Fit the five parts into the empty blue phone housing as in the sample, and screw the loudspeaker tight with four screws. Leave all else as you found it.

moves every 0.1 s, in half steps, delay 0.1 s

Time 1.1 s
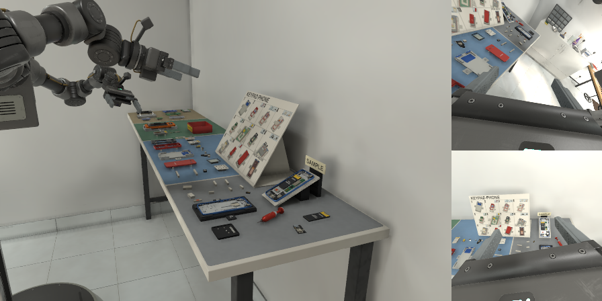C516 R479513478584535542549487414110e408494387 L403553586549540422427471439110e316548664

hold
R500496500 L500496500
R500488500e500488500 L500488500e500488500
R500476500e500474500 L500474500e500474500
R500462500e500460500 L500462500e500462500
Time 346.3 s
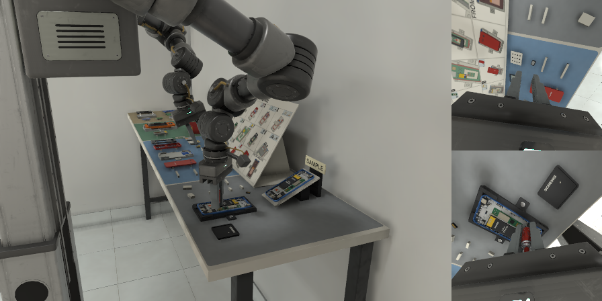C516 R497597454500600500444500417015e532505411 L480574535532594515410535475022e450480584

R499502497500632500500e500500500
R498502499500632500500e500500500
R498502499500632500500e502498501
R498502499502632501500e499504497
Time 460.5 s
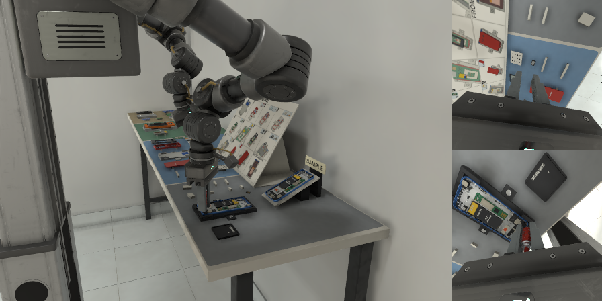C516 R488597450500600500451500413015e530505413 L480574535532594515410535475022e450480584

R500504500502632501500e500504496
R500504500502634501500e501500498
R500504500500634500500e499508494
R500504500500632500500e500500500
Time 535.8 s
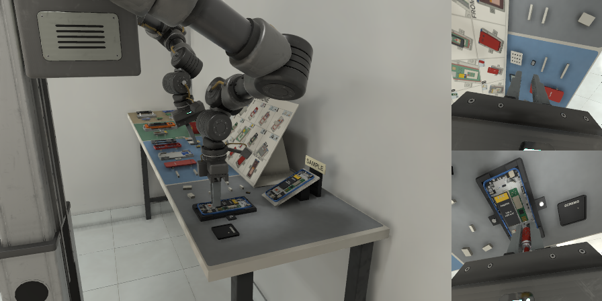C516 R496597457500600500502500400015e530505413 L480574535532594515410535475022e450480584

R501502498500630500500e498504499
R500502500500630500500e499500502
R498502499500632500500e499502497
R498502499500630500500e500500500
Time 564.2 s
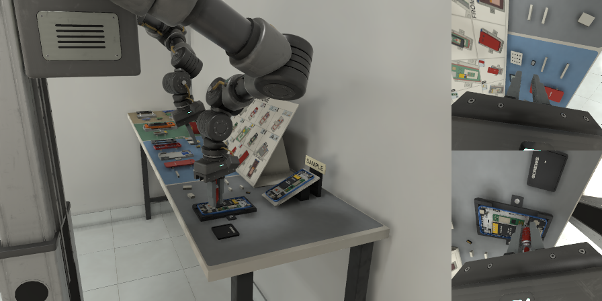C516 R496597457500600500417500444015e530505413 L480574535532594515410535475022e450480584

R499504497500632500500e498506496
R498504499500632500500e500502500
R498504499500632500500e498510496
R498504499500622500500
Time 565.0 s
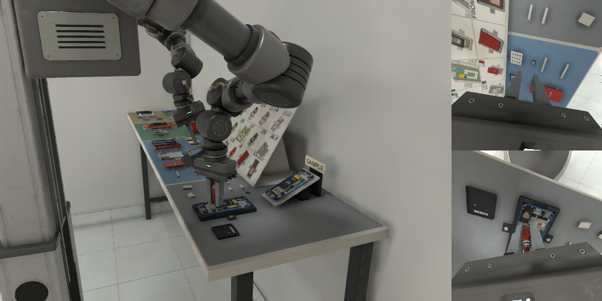C516 R496597457500600500422500562015e530508411 L480574535532594515410535475022e450480584

R500500500e503490507
R500496500499490502500e508474514
R500496500500450500500e510460522
R500496500500404500500
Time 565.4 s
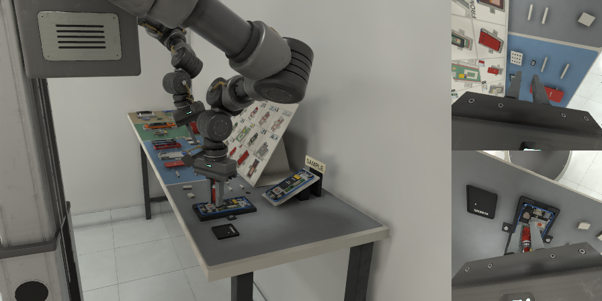C516 R496597457500600500415500552015e531504413 L480574535532594515410535475022e450480584

R501498498498376499500
R501498498498370499500
R500500500500370500500
R500500500499370502500e501492506
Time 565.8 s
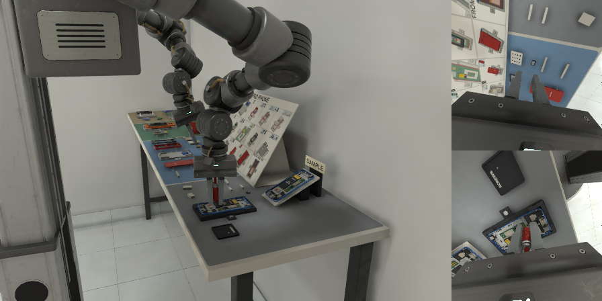C516 R496597457500600500405500469015e532498418 L480574535532594515410535475022e450480584

R500500500500370500500e500500500
R501500498500370500500e499506497
R500500500500368500500e501496503
R500500500500368500500e499500502
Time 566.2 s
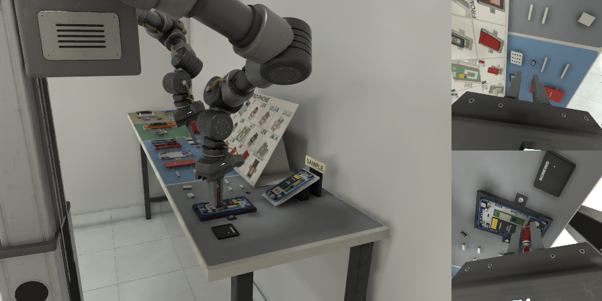C516 R496597457500600500463500407015e532498418 L480574535532594515410535475022e450480584

R499498502500368500500e499504497
R500498500500368500500e500500500
R500500500500370500500e500502500
R500500500500368500500e501496503
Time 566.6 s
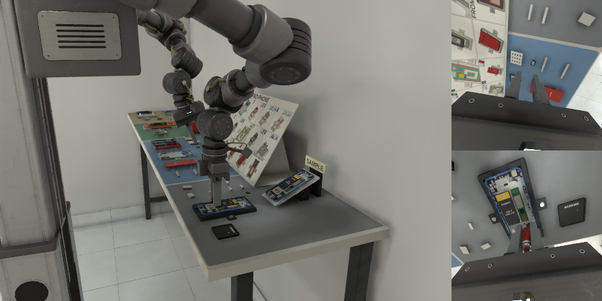C516 R496597457500600500549500413015e532498418 L480574535532594515410535474022e450480584

R498500499500368500500e499500502
R500500500500368500500e499504497
R498500499500370500500e500500500
R500500500500378500500e499504497
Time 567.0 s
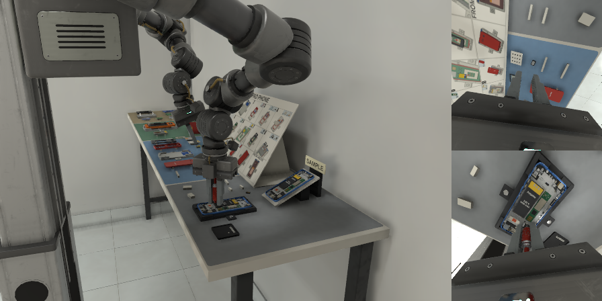C516 R496597457500600500599500484015e532498418 L480574535532594515410535475022e450480584

R500498500500418500500
R500500500500464500500
R500502500
R498506499500510500500
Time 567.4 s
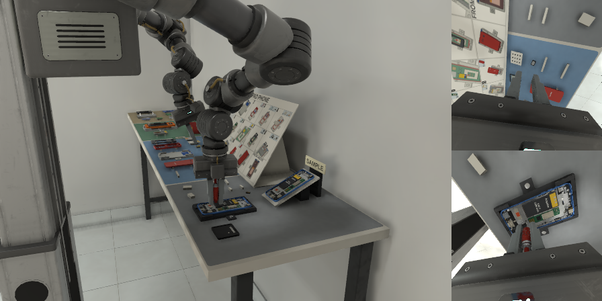C516 R496597457500600500598500521015e531498418 L480574535532594515410535475022e450480584

R500504500500552500500
R500502500500596500500
R501502498500622500500e495530481
R501502498501630498500
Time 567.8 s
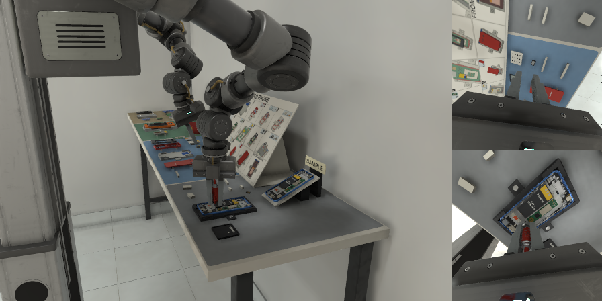C516 R495597457500600500595500468015e531502415 L480574535532594515410535475022e450480584

R501502498501632498500e497522486
R501504498500632500500e497514493
R501504498502632501500e501500498
R501504498500632500500e499504497
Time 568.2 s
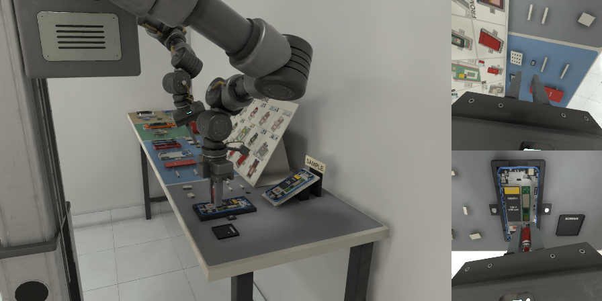C516 R496597457500600500535500406015e530505413 L480574535532594515410535475022e450480584

R501504498500632500500e498502499
R501504498500632500500e498504499
R499504497500632500500e498502499
R499504497500632500500e500502500
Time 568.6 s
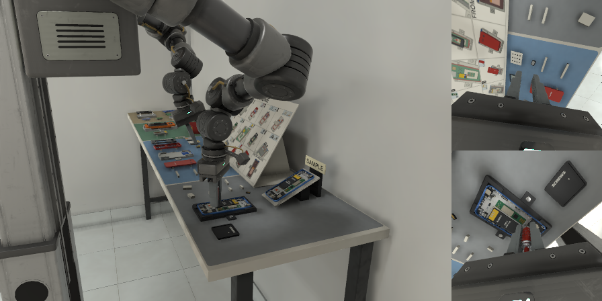C516 R496597457500600500449500414015e530505413 L480574535532594515410535475022e450480584

R499504497500632500500e499504497
R499504497502632501500e500500500
R499504497502632501500e498506496
R498504499500630500500e498504499
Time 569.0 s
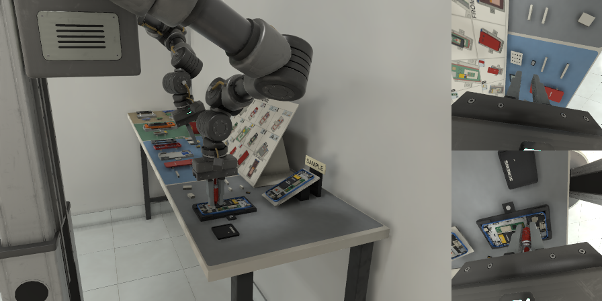C516 R496597457500600500401500486015e530505413 L480574535532594515410535475022e450480584

R500504500499632502500e497512493
R500504500502624501500e495514492
R500504500502584501500
hold
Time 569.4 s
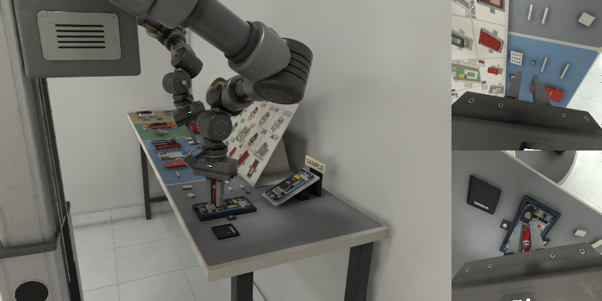C516 R495597457500600500419500559015e530507412 L480574535532594515410535475022e450480584

hold
hold
R501500498
R501496498500492500500
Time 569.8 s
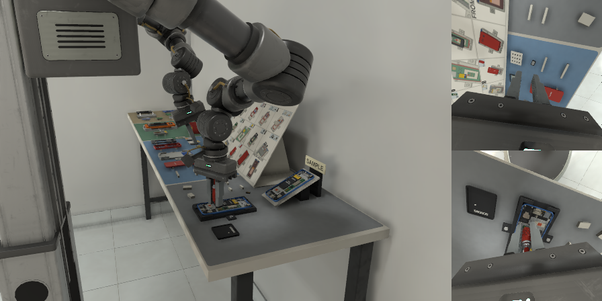C516 R495597457500600500421500562015e530507412 L480574535532594515410535475022e450480584

R500496500500452500500e506480513
R500496500500404500500
R500498500498376499500
R500498500498370499500e506462525
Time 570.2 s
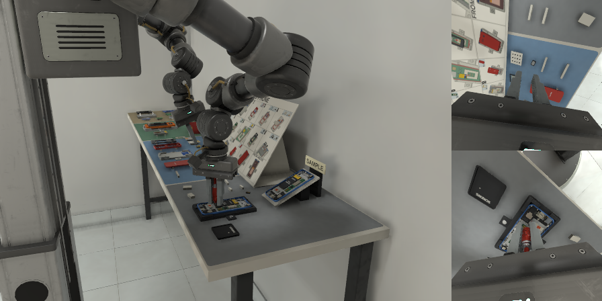C516 R496597457500600500401500514015e531503414 L480574535532594515410535474022e450480584

R500500500500368500500
R502498501500368500500e503476514
R501500498500370500500
R498500499500368500500e498498503
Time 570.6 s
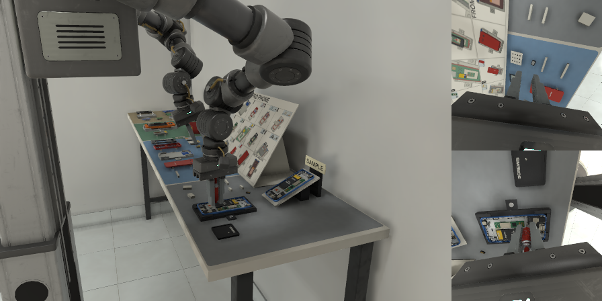C516 R496597457500600500427500432015e532497418 L480574535532594515410535475022e450480584

R500500500500368500500e499504497
R500500500498368499500e498504499
R500500500498370499500e500502500
R500500500500368500500e499504497
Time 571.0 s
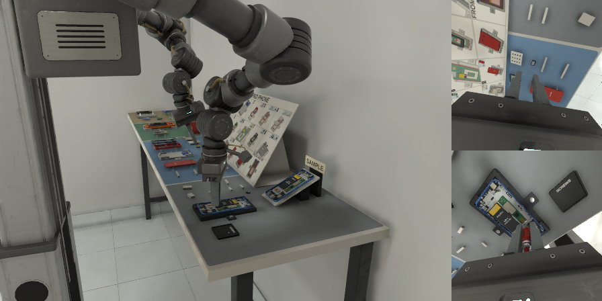C516 R496597457500600500507500400015e531498418 L480574535532594515410535474022e450480584

R500500500500368500500e501500498
R500498500500368500500e501500498
R497500501500368500500e501496503
R500500500500370500500e500500500
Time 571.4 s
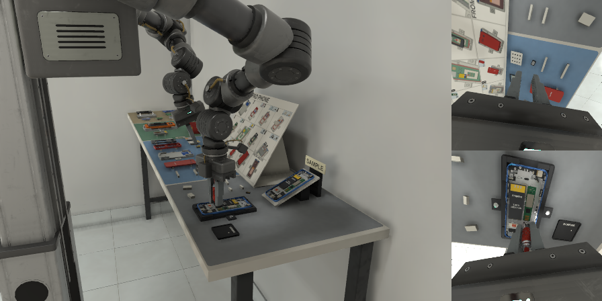C516 R496597457500600500582500443015e532498418 L480574535532594515410535474022e450480584

R500500500500370500500e499504497
R500498500500378500500e501500498
R498500499500418500500
R498500499500464500500
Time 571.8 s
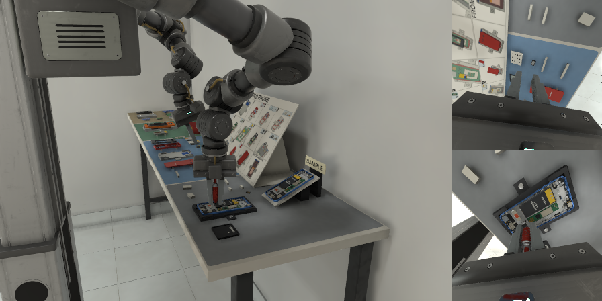C516 R496597457500600500599500517015e532498418 L480574535532594515410535475022e450480584

R500502500
R500504500500510500500
R500504500500550500500
R501502498500594500500
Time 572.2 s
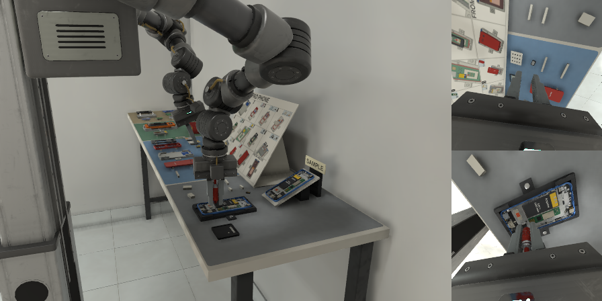C516 R495597457500600500600500508015e531499417 L480574536532594515410535475022e450480584

R501502498500622500500e497528482
R501502498500630500500
R501502498500630500500e493528484
R500504500500632500500e496516491
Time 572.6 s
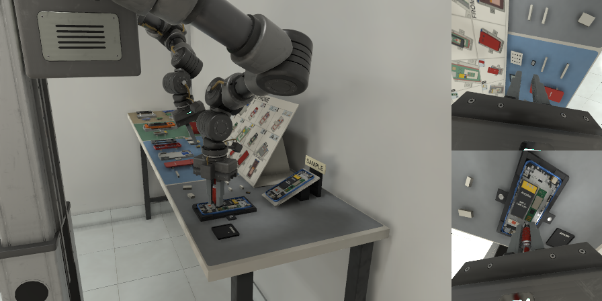C516 R496597457500600500572500431015e531504414 L480574535532594515410535475022e450480584

R500504500500632500500e498504499
R500504500500632500500e498502499
R501504498500630500500e500500500
R501504498500630500500e498506496
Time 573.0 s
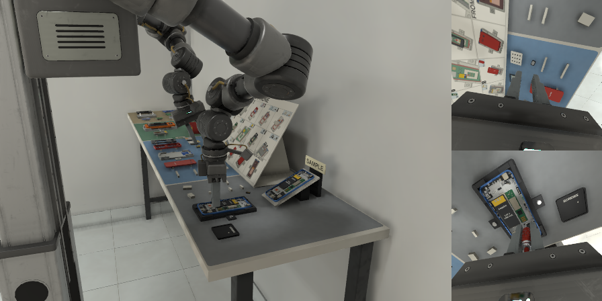C516 R496597457500600500491500400015e530505413 L480574535532594515410535475022e450480584

R501504498500632500500e500502500
R501504498500632500500e498504499
R499506497500630500500e500502500
R499506497500630500500e498502499
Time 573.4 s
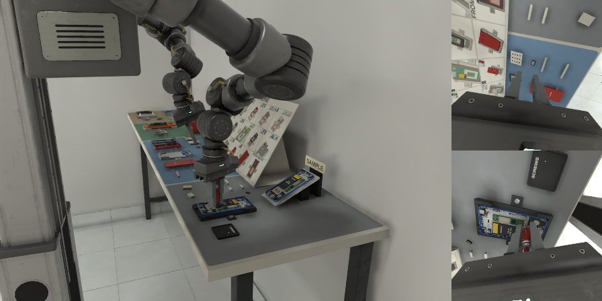C516 R496597457500600500417500445015e530505413 L480574535532594515410535475022e450480584

R499506497500630500500e498506496
R499506497500632500500e498502499
R498506499500632500500e498510496
R498506499500624500500
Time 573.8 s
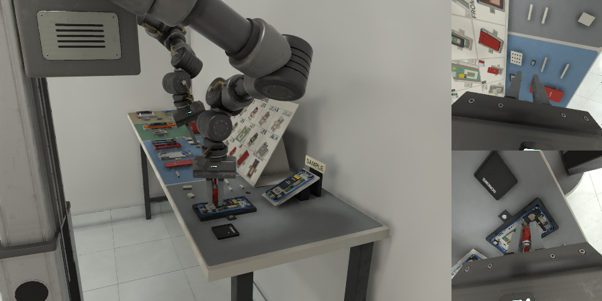C516 R496597457500600500404500529015e530505413 L480574535532594515410535474022e450480584

R500506500500582500500
R501506498502536501500
hold
R501506498500502500500
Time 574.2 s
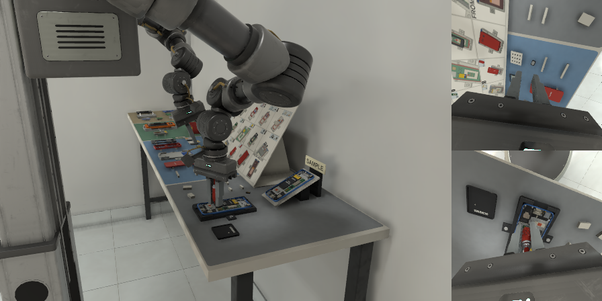C516 R496597457500600500421500562015e530508411 L480574535532594515410535475022e450480584

hold
hold
R501500498e501490506
R501496498e506482509
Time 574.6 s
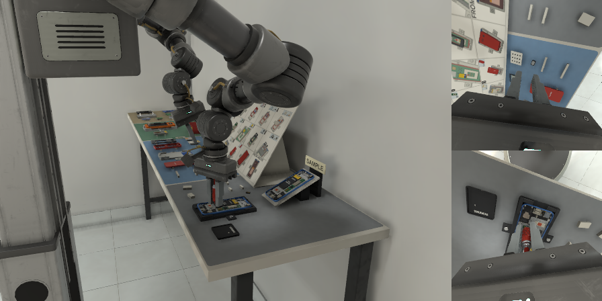C516 R496597457500600500422500562015e530508412 L480574535532594515410535475022e450480584

R500488500e509476512
R499478502502498501500e511474509
R502474501503488502500e515470502
R505474503506476501500e519474493
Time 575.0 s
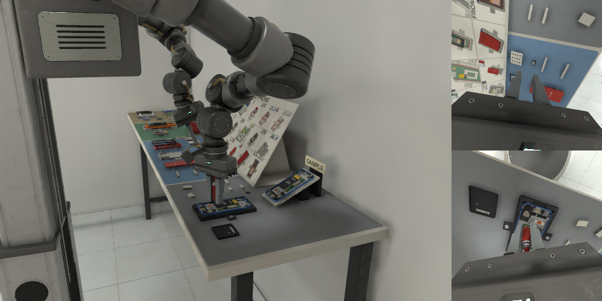C516 R496594457500600501420499560015e532503413 L480574536532594515410535475022e450480584

R513476510513452501500e525476478
R517476518522428502500e531478460
R523476519529412499500e534482444
R527476521532404494500e535480439
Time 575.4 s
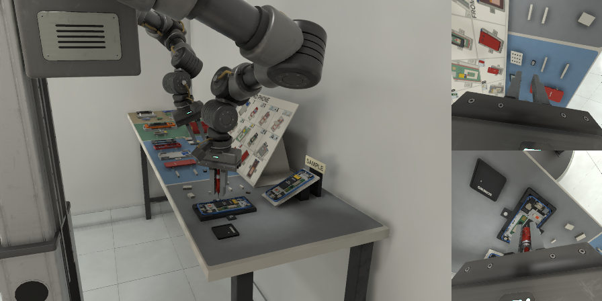C516 R499589460496599513402493520015e537498407 L480574536532594515410535475022e450480584

R527476521533402488500e534476441
R524474522535402484500e532472444
R523474524539404479500e530472443
R524474522539404475500e525478445 L501500498
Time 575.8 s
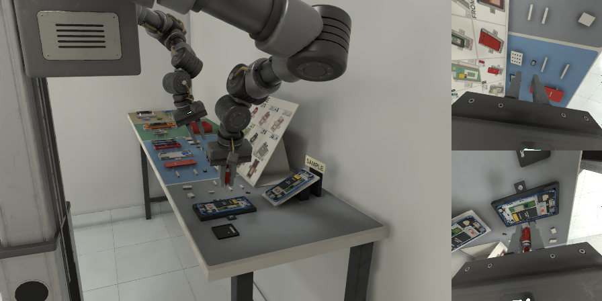C516 R504584465491594532411506456015e544493396 L480574535532594515410535474022e450480584

R526474523540406468500e519484446 L509498485493502500500
R527474521543408465500e517482449 L520496468485502502500
R527474521543412461500e515482453 L535494439470504503500
R525474520543414456500 L551492414457506504500
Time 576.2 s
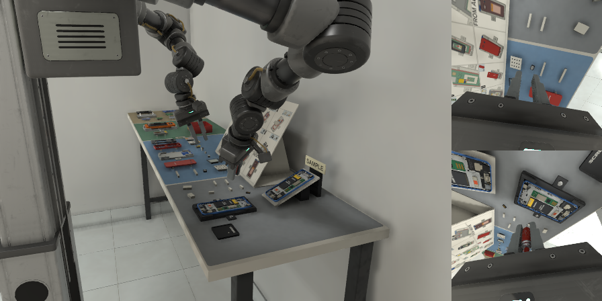C516 R509579469486585551457541419015e547489386 L484573529531595505409531472022e450479584

R525474520542422455500 L564488391445508506500
R522476518539432456500 L571484380439510507500e525506490
R518482513532448463500 L576480373436510505500e532512487
R511488509523464474500 L576478373436510505500
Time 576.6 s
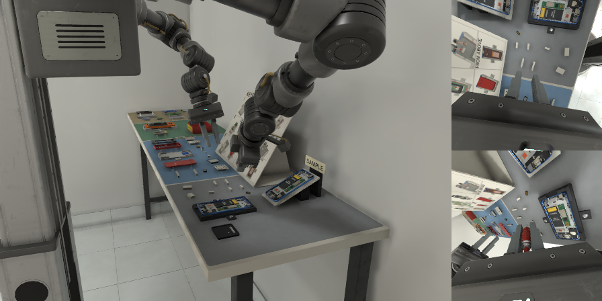C516 R513574473482575564510566426015e549488380 L497571507526591467406515469022e455481582

R504494505513482487500 L573480373437510504500
R499498502 L569486380441510504500
L551506402458506503500
L534526425478502501500
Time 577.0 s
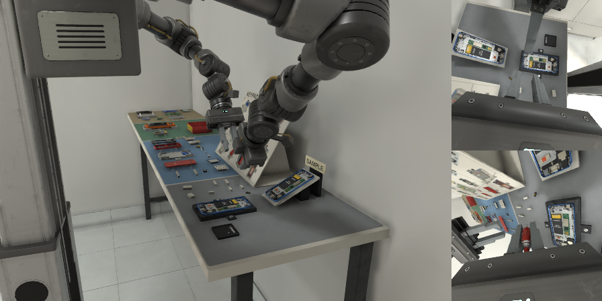C516 R514574473481572567520569431015e549488379 L510568484520573435404501472022e464489575

L518536448491500499500
L510532464
L504518482
hold
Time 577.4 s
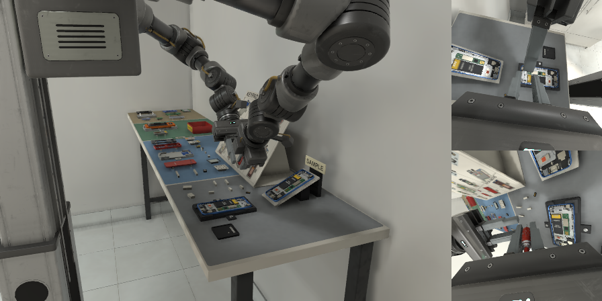C516 R514574473481572567520569431015e549488379 L513574477520571432404500472022e468496570

R500500500
hold
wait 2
L501506494e510498495
L502510489e513502489
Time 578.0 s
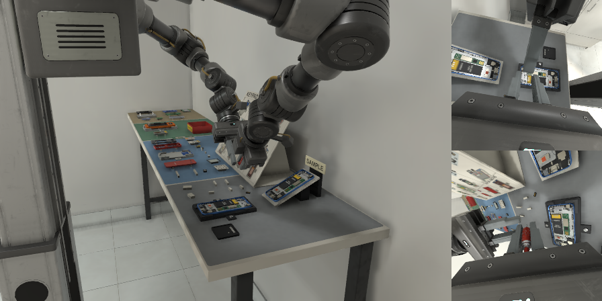C516 R514574473481572567520569431015e549488379 L513575476520571432404500472022e468496570

L504512486e512508488
L505512489
L502508492
hold
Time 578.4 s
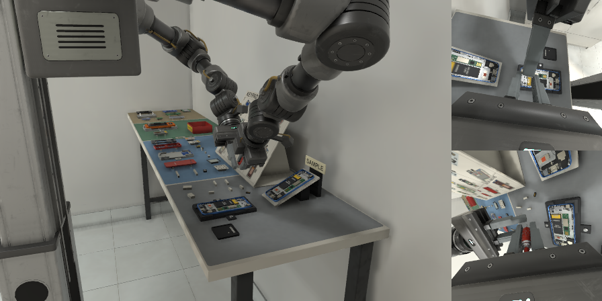C516 R514574473481572567520569431015e549488379 L514577474520571432404500472022e470497568

hold
L500500500500500500493
L500500500
L500500500500500500493
L500500500500500500494
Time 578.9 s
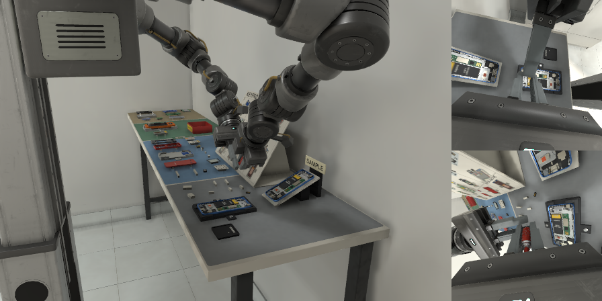C516 R514574473481572567520569431015e549488379 L514577474520571432404500472014e470497568

hold
L498500499500500500497
hold
L500500500500500500497
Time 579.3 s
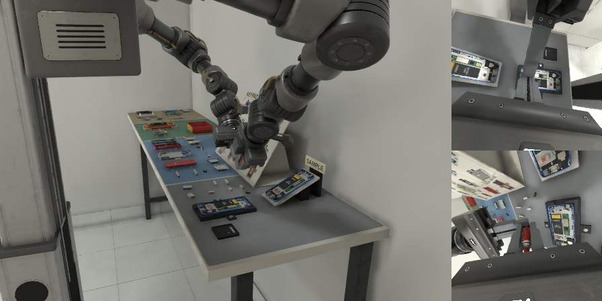C516 R514574473481572567520569431015e549488379 L514577474520571432404500472002e470497568

hold
hold
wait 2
R500500500500498500530
hold
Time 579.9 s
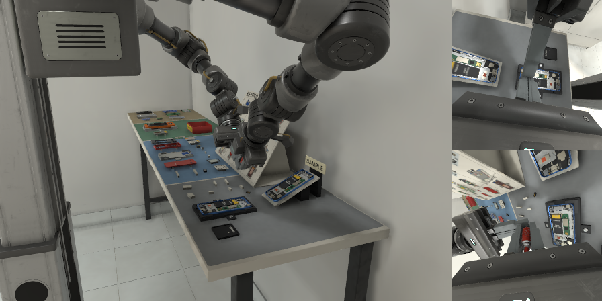C516 R514574473481572567520569431015e549488379 L514577474520571432404500472000e470497568

R500500500500500500500
hold
hold
L498498499
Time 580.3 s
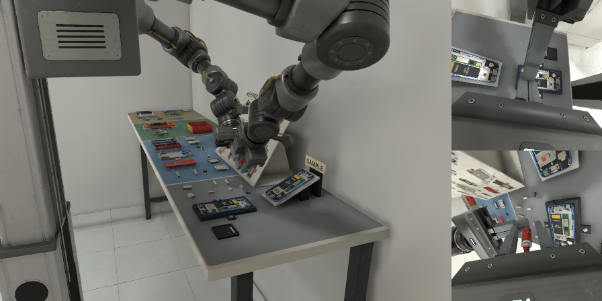C516 R514574473481572567520569431045e549488379 L514577474520571432404500472000e470497568

hold
hold
R501494494
R505482484
R509464466 L500500500
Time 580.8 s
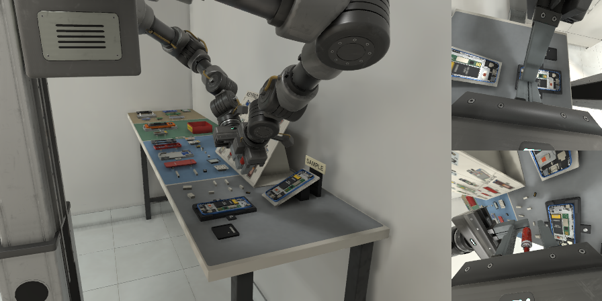C516 R514573472481572566520569431045e549487377 L514577474520571432404500472000e470497568

R515442446e515444448
R518432424498500499500 L500502496502496504500
R522434406493500496500e507438408 L502504489504490512500
R520460388485502491500e500452401 L505510480506478525500
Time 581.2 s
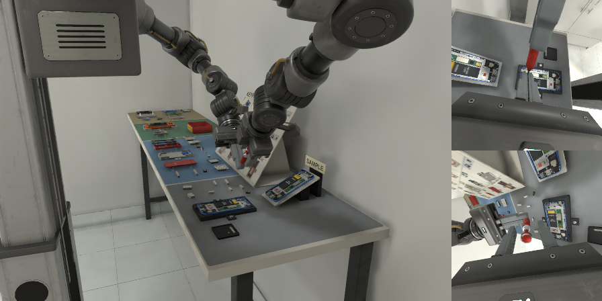C516 R517562461482573566521568430045e551476364 L514577474520572433405499470000e471498567

R518494371477504484500e493466409 L510516469510462537500
R517520361471504478500e486486416 L511520460513448548500
R518530356468504476500e482496419 L514522455515438552500
R518530356468506476500e475506422 L513526452517430553500
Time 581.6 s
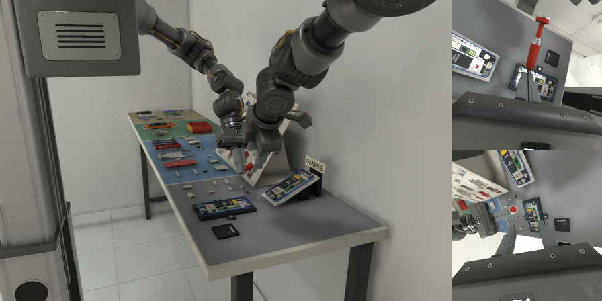C516 R521561436492584554526554420045e549472346 L515581467517581443419478445000e482499557

R516530355468506476500e475502426 L514524450519426549500
R517530353467506473500e468516422 L514524450521424546500
R517528353467506473500 L513524452521422543500
R517528353466506475500e462520428 L513524452523420540500
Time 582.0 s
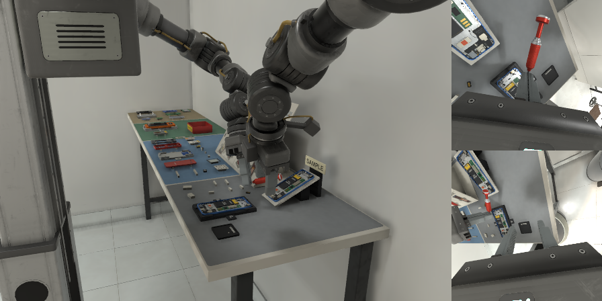C516 R524566408510593536529532410045e543474330 L518586458512592462466468412000e495502539

R517528353468506476500e456516426 L512524453524418533500
R515526361468506476500e457518432 L513522452525418527500
R515524368470506477500e455518432 L511522451527416526500
R511518394477504481500e452522440 L510524452527418521500e526500366
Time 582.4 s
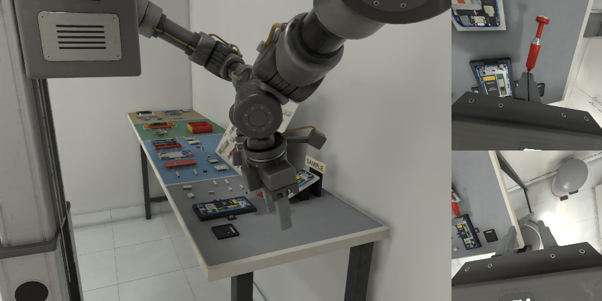C516 R528571380526595515529507405045e534477316 L521591448506598482524481405000e503505514

R508514423482502487500 L509532459526424516500e520498372
R505508454489502491500 L510536469521442508500
R503504480 L505536484512466503500
L502528497
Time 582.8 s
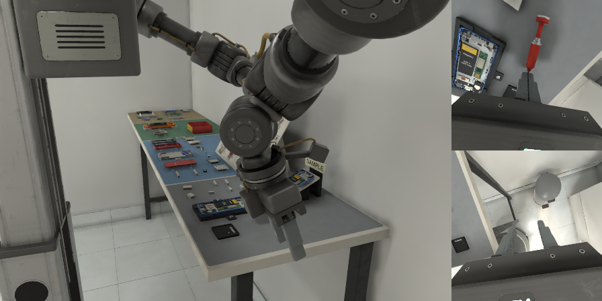C516 R529574366534594505527495404045e528479309 L523597440500600499565499424000e505506494

hold
L499504502500500500500
hold
hold
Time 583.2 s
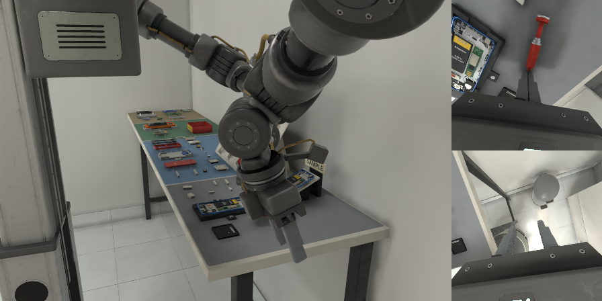C516 R529574367534594504527495404045e528479309 L523600441500600500568500426000e504507493

hold
hold
hold
hold
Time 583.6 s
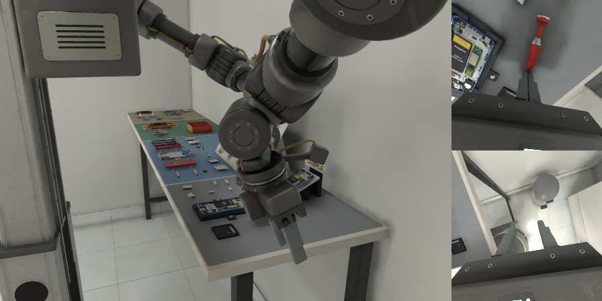C516 R529574366534594505527495404045e528479309 L523600440500600500568500426000e504507493

hold
L501506498499500502500
L500514500496500502500
L500518500495500504500
